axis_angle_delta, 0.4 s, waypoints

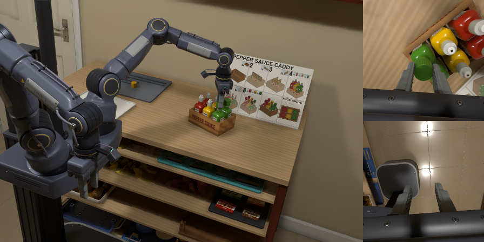R 350 -330 241, 0 0 -100, 0 -100 0, 40. L 471 520 149, 1 1 -100, -45 89 0, 30. Base. Camera 857 -1023 962, -30 81 -50, 92 38 7

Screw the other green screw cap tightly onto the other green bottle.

right position: 0.0 0.0 0.0
left position: 0.0 0.0 0.0; rotation: -0.51 0.45 0.73 0.8; gripper: 4.5
base: 0.0 0.0 -0.1
